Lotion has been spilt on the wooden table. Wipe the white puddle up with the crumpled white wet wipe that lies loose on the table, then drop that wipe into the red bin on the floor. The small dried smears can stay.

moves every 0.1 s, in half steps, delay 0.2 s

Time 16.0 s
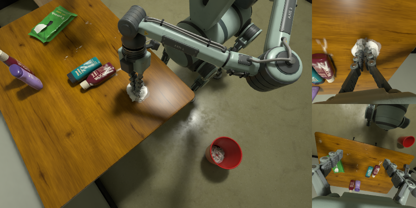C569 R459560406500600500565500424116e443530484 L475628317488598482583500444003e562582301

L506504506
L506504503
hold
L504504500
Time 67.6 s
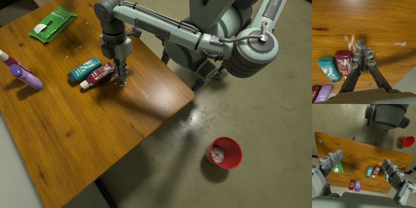C569 R459560406500600500565500424116e443529484 L461628328488598483582500443003e547574307

L504500484
L506500483
L509500483
L510500485
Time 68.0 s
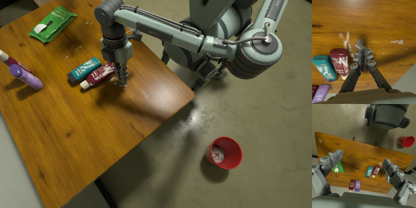C569 R459560406500600500565500424116e443529484 L462628324488598483582500443003e549574306

L512500486
L512500486
L513500487
L513500487
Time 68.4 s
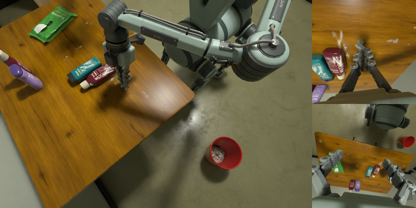C569 R459560406500600500565500424116e443529484 L464628321488598483582500443003e552575304

L515500486
L516500488
L517500490
L518500492
